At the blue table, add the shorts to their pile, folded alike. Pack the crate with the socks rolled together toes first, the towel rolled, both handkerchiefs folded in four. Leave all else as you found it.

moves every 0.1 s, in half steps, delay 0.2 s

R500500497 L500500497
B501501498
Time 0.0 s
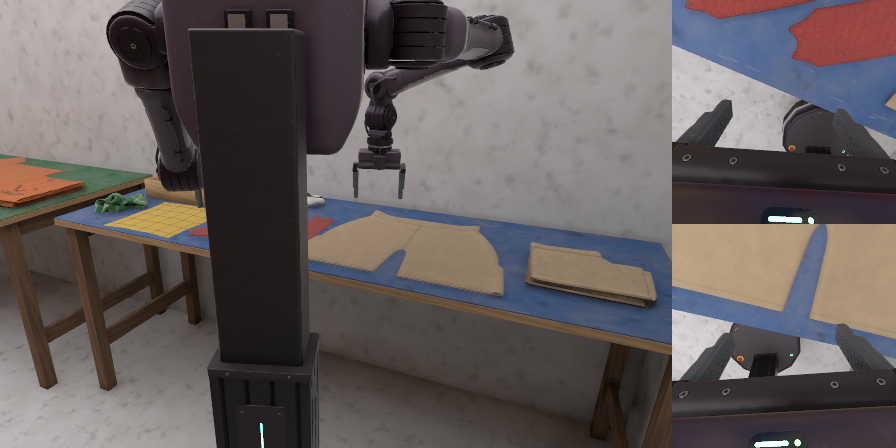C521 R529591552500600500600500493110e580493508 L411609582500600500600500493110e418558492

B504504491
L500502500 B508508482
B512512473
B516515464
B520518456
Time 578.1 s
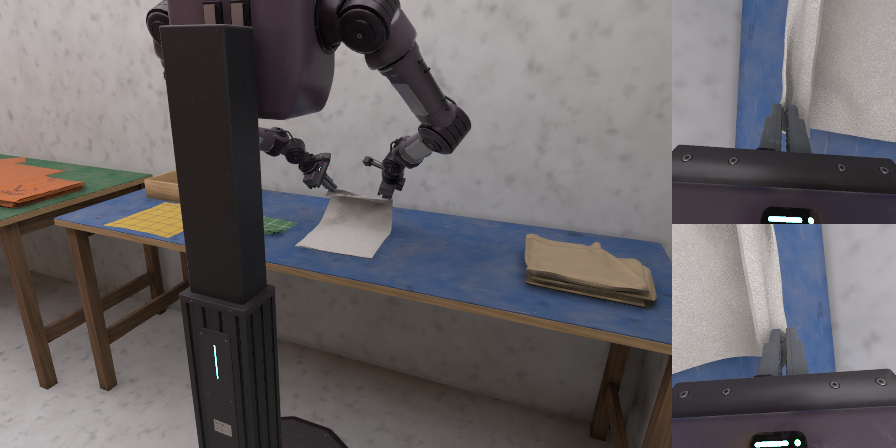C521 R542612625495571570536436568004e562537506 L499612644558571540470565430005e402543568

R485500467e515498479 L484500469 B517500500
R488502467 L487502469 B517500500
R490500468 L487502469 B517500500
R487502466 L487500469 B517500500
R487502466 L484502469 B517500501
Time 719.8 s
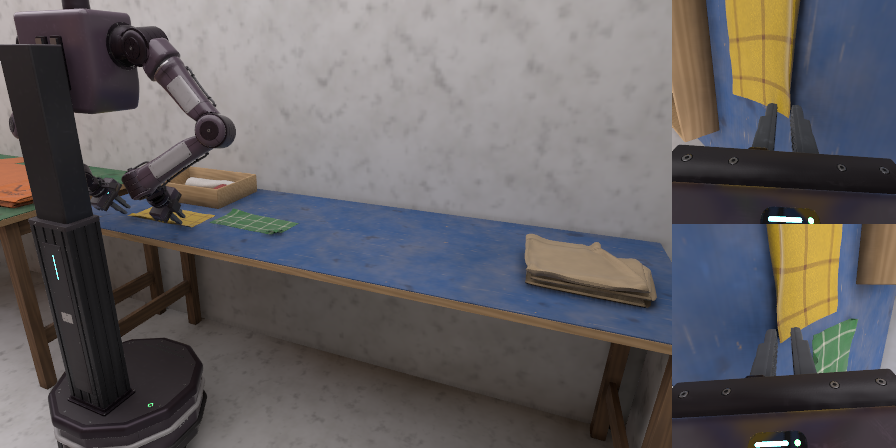C521 R365632624520574564529433568014e416547570 L306632649533574559470567432014e230555651

R498468499e500462500 L500466500e501462498
R500484500e500478503 L500484500e501478498
hold
hold
hold
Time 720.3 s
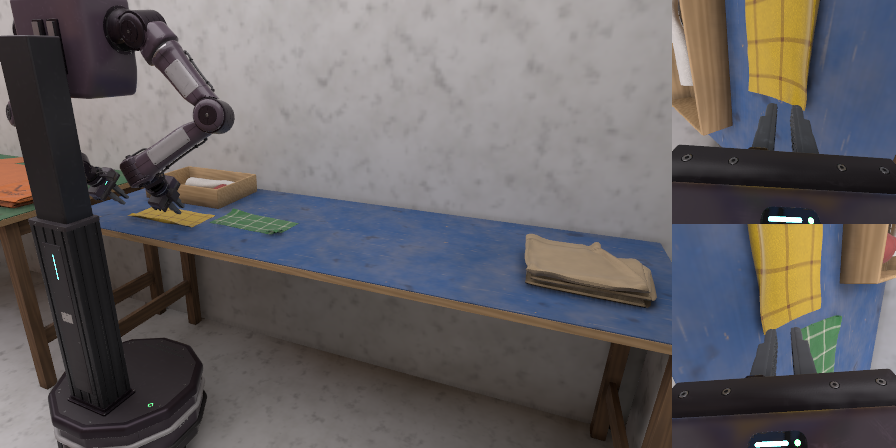C521 R365625624520574564529433568014e416539571 L306625649533574559470567432014e230548651

hold
R501498508493500505500 L505498509493500502500e486492507
R503494518485500509504 L512494523483500504504e474480515
R507490529479498513500 L520490535475502508500
R508488535473498517507 L524488540470502509507
R506488534472498516500 L522488536470502509500
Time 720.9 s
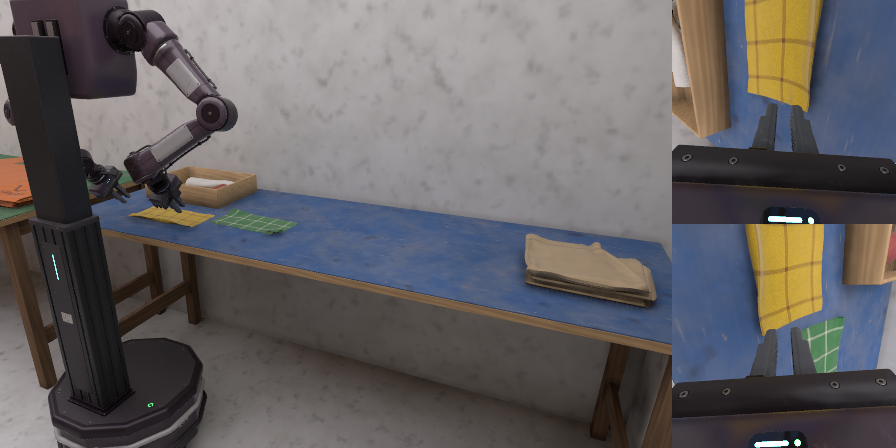C521 R366624626516580558532440573014e422534572 L308624653531580552469560426014e226544655

R503488531474498515500 L521488528472502508500
R501490527477498515500 L519490521475502505500e468476497
R502492523479498513500 L516492516475502505500e470490470
R501494521478498511500 L514494511476502507500e484508450
R502496523478498511505 L511494509476502507505
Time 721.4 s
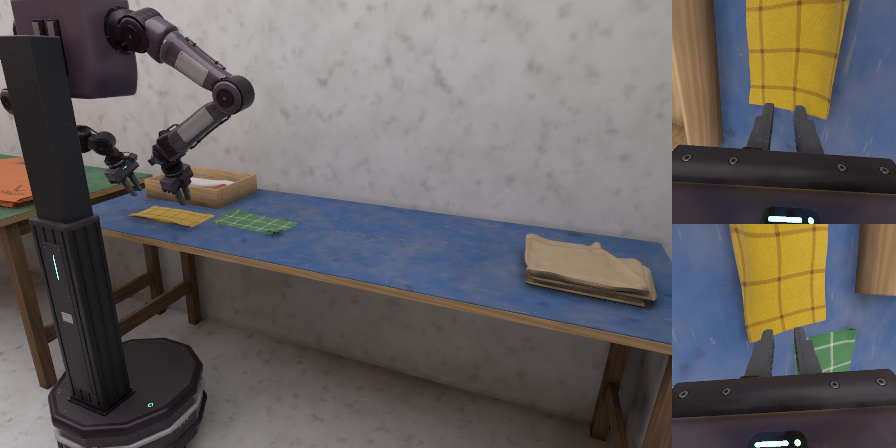C521 R367621635503592538538463585021e431523574 L314621661525592529464537414021e218537659

R502498525476496514500 L509498505474500507500
R504500527476494514506 L506502502475496508506e545554402
R503502531481482508500 L505502494482484503500
R498502534488470505505 L506504484488472498500
R495502537492466504500 L508504481493466499500
